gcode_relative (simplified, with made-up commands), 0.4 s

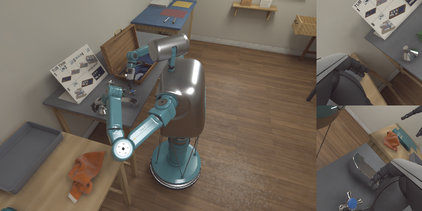R 411 -170 909, 0 0 -100, 2 100 0, 36, tips 15 12 124, 15 82 125, 6 43 74. L 442 239 1022, 0 0 -100, -98 21 0, 96, tips 15 12 123, 21 -106 124, 4 -106 125. Base. Camera -1 936 1824, 13 -71 -69, -98 -20 1

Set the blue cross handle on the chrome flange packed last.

T1 G91 G1 X0.6 Y0.2 Z-7.3 A0.0 B0.0 C1.6 S35.9
